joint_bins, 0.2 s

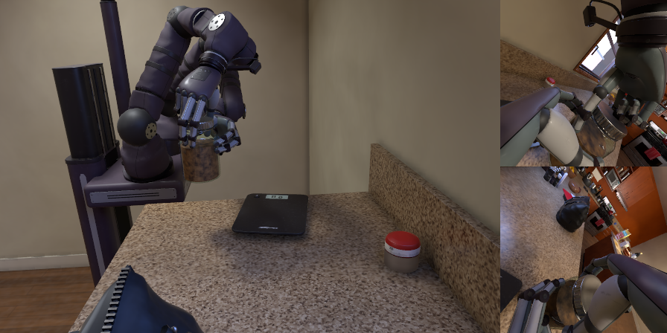R joints 118 -50 67 117 -8 59 61, 288 -501 1139, -25 5 -97, -31 -95 3, 82, tips 15 -8 140, 24 89 141, 6 88 141, -9 32 70, -22 32 62. L joints -39 55 20 98 150 28 -103, 291 -492 1118, -44 -87 -21, -89 45 0, 78, tips 15 5 140, 23 -88 141, 5 -88 141, -9 -37 57, -23 -35 52. Torso joints 531. Camera 404 -1314 1334, 0 95 -32, 100 -1 -6

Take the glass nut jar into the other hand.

128 128 128 128 128 128 128 143 129 146 127 127 119 127 128 118 126 128 128 125 128 128 126 128 128 128 128 128 128 128 142 128 128 128 128 128 128 128 128 128 128 128 128 128 128 128 128
